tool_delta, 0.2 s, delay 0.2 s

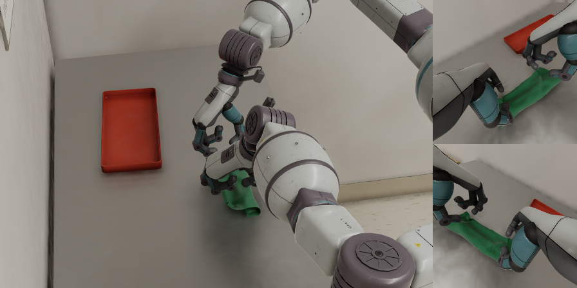R 11 1084 1378, 27 95 -15, -92 20 -35, 17, tips 24 32 134, 25 85 135, 9 54 93. L 35 1087 1239, 21 95 23, 98 -21 -3, 18, tips 24 -31 134, 25 -85 135, 9 -54 93. Base. Camera 1135, -1 61 79, 100 1 0

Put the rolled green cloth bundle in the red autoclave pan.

R525489521472498497511t500492500i499507500m500500500 L521513521528498504509t500506499i500493500m500500500 B500500500
